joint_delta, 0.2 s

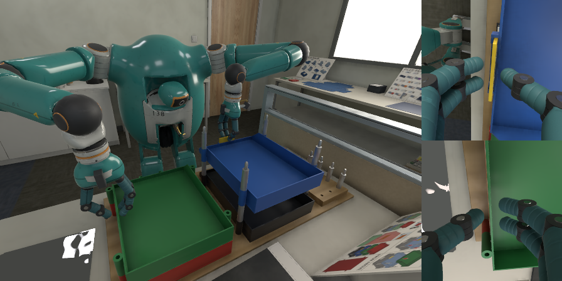R joints 88 57 -70 85 91 -84 -52, 546 -206 150, 0 7 -100, -13 99 7, 15, tips 0 -17 145, 12 15 146, -12 16 147. L joints 90 77 -77 141 -87 78 91, 292 195 162, -9 -3 -100, 99 14 -9, 17, tips 0 18 145, 12 -17 147, -12 -16 147. Torso joints 459. Base. Camera 947 -125 516, -83 32 -46, 35 94 2

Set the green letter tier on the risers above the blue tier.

R500500500499500500499501t500500500i500500500m500500500 L534499524485556531453495t500496499i500504499m500503499 B500500500
